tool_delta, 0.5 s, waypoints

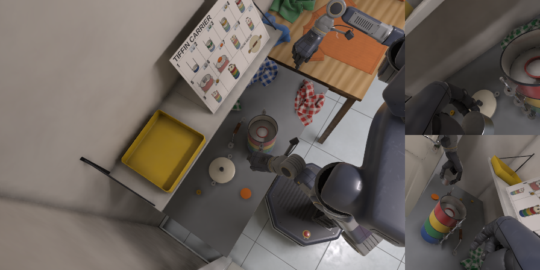R 267 1111 697, -10 99 -9, -75 -14 -65, 24, tips 15 20 124, 15 74 125, 6 44 74, -10 40 66, -22 39 60. L 81 1246 318, 0 100 0, 88 0 -47, 36, tips 15 -19 124, 24 -71 125, 6 -70 125, -10 -42 56, -22 -41 51. Base. Camera 1484, -12 93 34, 99 13 0

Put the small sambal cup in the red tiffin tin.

R500500500500500500501t500501500i500499500m500500500r500500500l500500500 L552480437499500488485t502477495i498512497m500511496r500500500l501501501 B500500500
